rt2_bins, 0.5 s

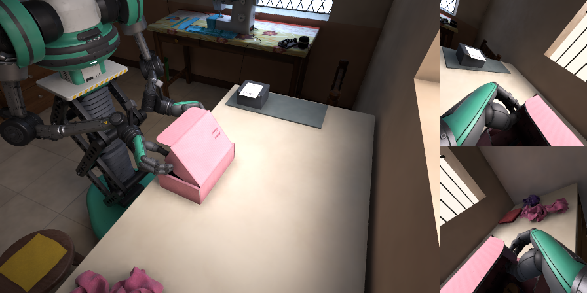R 514 -144 119, 86 37 -35, 40 -92 0, 20, tips 15 31 124, 23 67 123, 7 63 125, -10 40 62, -22 40 56. L 501 67 126, 91 -26 -33, -28 -96 -1, 0, tips 15 -38 124, 24 -53 126, 6 -52 125, -10 -43 56, -22 -42 51. Base. Camera 943 -560 697, -39 64 -66, 85 52 0

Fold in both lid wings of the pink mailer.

0 107 102 135 127 133 148 173 128 124 128 129 129 130 127 132 128 128 128 131 128 129 129 128 128 128 128 128 128 254 128 128 128 128 128 128 128 128 128 128 128 128 128 128 128 128 128 128
